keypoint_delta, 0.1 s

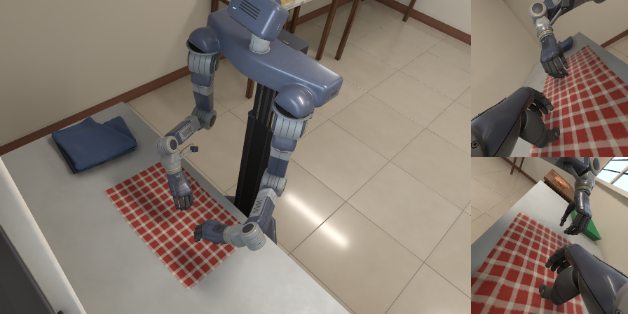R -81 1213 853, 2 100 -3, 52 -3 -85, 35, tips 15 21 124, 21 72 126, 4 72 125, -13 73 122, -27 75 109. L 20 1195 687, -21 97 11, 86 24 -46, 35, tips 15 -22 124, 21 -72 125, 4 -72 125, -13 -72 121, -28 -75 109. Base. Camera 1293, 7 74 67, 100 -10 0

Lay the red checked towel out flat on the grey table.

R550502494497501502505501496t500501500i500500500m500500501r500500500l500500500 L488504478508501496501501502t500501501i500500500m500500500r500499500l500500500 B500500500
